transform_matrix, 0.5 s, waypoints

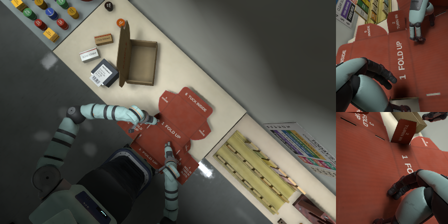R 492 -74 795, 1 0 -100, 67 75 1, 45, tips 13 11 104, 17 67 105, 3 69 105. L 542 114 907, -14 18 -97, -56 79 22, 41, tips 13 -13 104, 18 -67 106, 3 -66 105. Base. Camera 589 11 2084, 5 6 -100, 70 -71 0
right matrix: -0.745 0.667 0.008 0.492 0.667 0.745 0.001 -0.074 -0.005 0.005 -1.000 0.795; gripper: 0.045; thumb: 0.013 0.011 0.104; index: 0.017 0.067 0.105; middle: 0.003 0.069 0.105
left matrix: -0.814 -0.564 -0.138 0.542 -0.581 0.795 0.176 0.114 0.011 0.223 -0.975 0.907; gripper: 0.041; thumb: 0.013 -0.013 0.104; index: 0.018 -0.067 0.106; middle: 0.003 -0.066 0.105
base: 0.000 0.000 0.000

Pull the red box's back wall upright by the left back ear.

right matrix: -0.745 0.667 0.007 0.492 0.667 0.745 -0.002 -0.075 -0.006 0.003 -1.000 0.785; gripper: 0.048; thumb: 0.013 0.010 0.105; index: 0.017 0.069 0.106; middle: 0.003 0.070 0.106
left matrix: -0.989 -0.143 0.032 0.542 -0.141 0.987 0.074 0.115 -0.043 0.069 -0.997 0.891; gripper: 0.024; thumb: 0.013 -0.020 0.104; index: 0.018 -0.055 0.106; middle: 0.003 -0.056 0.105
